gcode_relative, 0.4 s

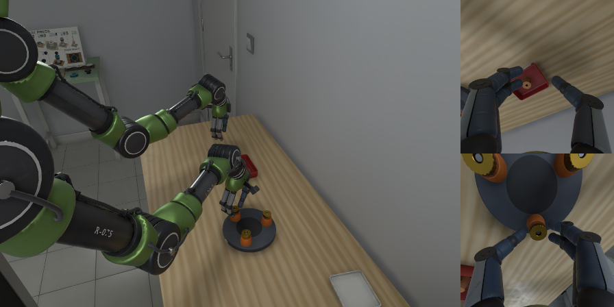R 552 126 67, -11 -5 -99, -92 -37 12, 35, tips 0 -26 145, 12 25 147, -12 25 146. L 664 449 149, 0 0 -100, 73 68 0, 45, tips 0 32 145, 12 -31 146, -12 -31 147. Base. Camera 204 -535 817, 37 73 -58, 89 -46 -2

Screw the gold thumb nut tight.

T1 G91 G1 X0.0 Y-0.7 Z-1.0 A-0.1 B0.0 C-1.6 S25.9
T1 M100 (thumb) 0.0 3.9 0.0
T1 M100 (index) 0.0 -4.6 -0.1
T1 M100 (middle) 0.0 -4.8 0.1
T2 G91 G1 X0.0 Y0.0 Z0.0 A0.0 B0.0 C0.0 S45.7
